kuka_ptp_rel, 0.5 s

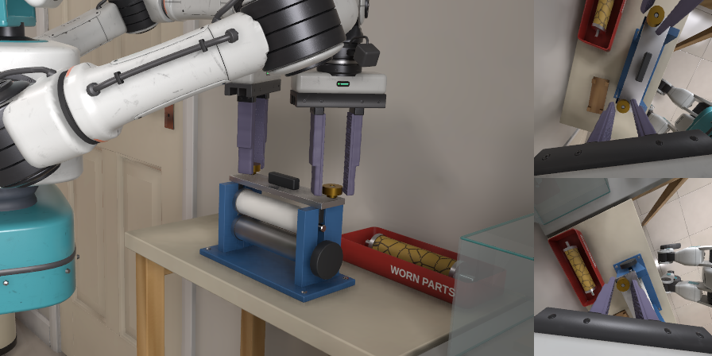R joints 117 32 -102 86 -68 94 -21, 492 -161 972, 0 0 -100, -96 27 0, 37. L joints 119 13 -100 85 118 -90 23, 441 17 972, 0 0 -100, -73 -68 0, 37. Torso joints 256. Base. Camera -11 -968 1201, 43 87 -23, 90 -43 3

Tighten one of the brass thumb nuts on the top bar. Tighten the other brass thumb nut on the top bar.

R: PTP_REL {A1 -3.74, A2 0.78, A3 5.70, A4 0.09, A5 -3.28, A6 3.12, A7 -58.28}
L: PTP_REL {A1 6.35, A2 -1.58, A3 -8.44, A4 0.12, A5 7.26, A6 5.61, A7 55.92}
